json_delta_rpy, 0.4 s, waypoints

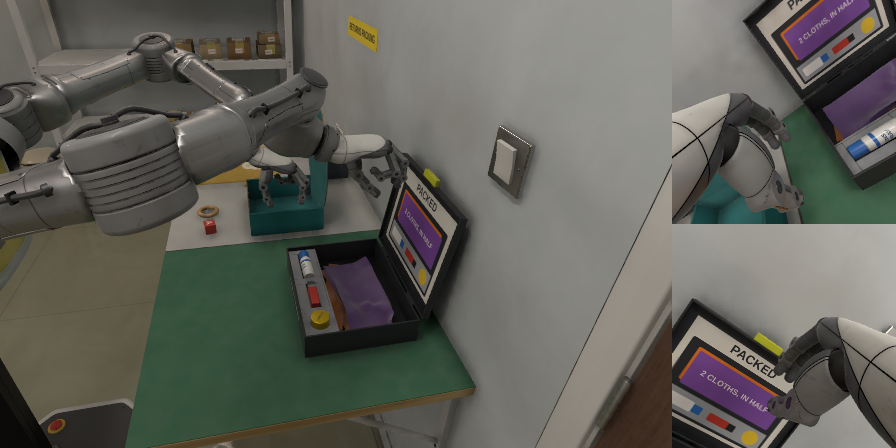R 831 -36 321, 46 0 -89, 89 -1 46, 27, tips 15 29 135, 25 72 136, 7 72 135, -11 43 71. L 657 200 176, 12 0 -99, -99 0 -12, 59, tips 12 -13 134, 26 -88 136, 6 -88 135, -11 -43 71. Base. Camera 563 -743 701, 20 82 -53, 97 -22 2

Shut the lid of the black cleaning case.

{"right": {"position": {"x": 35.7, "y": 30.8, "z": 32.0}, "rotation": {"roll": -0.2, "pitch": -4.3, "yaw": 0.0}, "thumb": {"thumb_x": 0.1, "thumb_y": 0.5, "thumb_z": 0.0}, "index": {"index_x": 0.0, "index_y": -0.7, "index_z": 0.0}, "middle": {"middle_x": 0.0, "middle_y": -0.8, "middle_z": 0.0}, "ring": {"ring_x": 0.0, "ring_y": 0.1, "ring_z": -0.5}}, "left": {"position": {"x": -71.4, "y": 47.0, "z": 20.0}, "rotation": {"roll": -0.2, "pitch": 5.6, "yaw": 0.0}, "thumb": {"thumb_x": -0.2, "thumb_y": 0.2, "thumb_z": 0.0}, "index": {"index_x": 0.0, "index_y": -0.2, "index_z": 0.0}, "middle": {"middle_x": 0.0, "middle_y": -0.1, "middle_z": 0.0}, "ring": {"ring_x": 0.0, "ring_y": 0.0, "ring_z": -0.2}}}
